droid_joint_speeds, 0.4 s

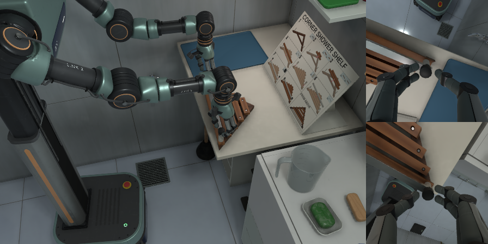R joints 42 -13 43 -9 -86 61, 616 -114 95, 0 0 -100, 62 -79 0, 30, tips 0 -24 145, 12 23 147, -12 23 146. L joints 34 -3 59 -3 -93 -62, 591 208 94, 0 0 -100, -45 89 0, 31, tips 0 24 145, 12 -23 147, -12 -23 147. Torso joints 905. Base. Camera 464 -940 1098, 1 66 -75, 100 -7 -5

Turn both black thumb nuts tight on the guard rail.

[0.00, 0.01, 0.00, 0.01, 0.00, -2.02, 0.76, 0.000, 0.000, 0.000, 0.000, 0.000, 0.000, 0.000, 0.000, 0.000, 0.00, 0.00, 0.00, 0.01, -0.01, 2.02, 0.76, 0.000, 0.000, 0.000, 0.000, 0.000, 0.000, 0.000, 0.000, 0.000, 0.000, 0.000, 0.000, 0.000]
